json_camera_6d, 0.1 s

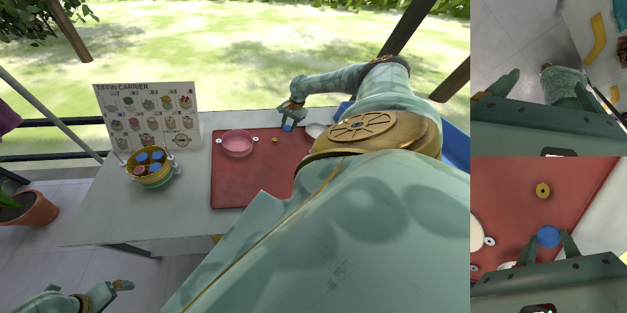R 264 -148 787, 0 62 78, -66 -59 47, 45. L -357 429 447, 0 62 78, 65 -60 47, 110. Base. Head -50 52. Camera 1386, 0 -62 -78
{"right": {"position": [0.264, -0.148, 0.787], "rotation": [-0.755, 0.512, -0.410, -0.656, -0.593, 0.466], "gripper": 0.045}, "left": {"position": [-0.357, 0.429, 0.447], "rotation": [-0.762, -0.507, 0.403, 0.648, -0.596, 0.475], "gripper": 0.110}, "base": [0.000, 0.000, 0.000], "head": [-0.866, 0.899]}

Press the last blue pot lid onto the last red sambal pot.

{"right": {"position": [0.227, -0.149, 0.756], "rotation": [-0.755, 0.508, -0.414, -0.655, -0.592, 0.469], "gripper": 0.036}, "left": {"position": [-0.357, 0.429, 0.447], "rotation": [-0.762, -0.507, 0.403, 0.648, -0.596, 0.474], "gripper": 0.110}, "base": [0.000, 0.000, 0.000], "head": [-0.866, 0.899]}
